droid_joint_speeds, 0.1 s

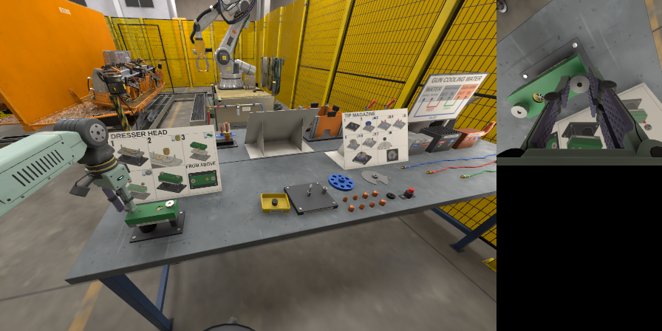R joints -77 112 87 91 68 93 -161, 691 254 131, 0 0 -100, 55 83 0, 25. Torso joints 607. Base. Camera 241 -23 535, 79 -22 -57, -26 -96 0

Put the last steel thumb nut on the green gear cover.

[0.00, -0.03, 0.04, 0.02, 0.03, -0.04, 0.00, 0.84, 0.000, 0.000, 0.000, 0.00]
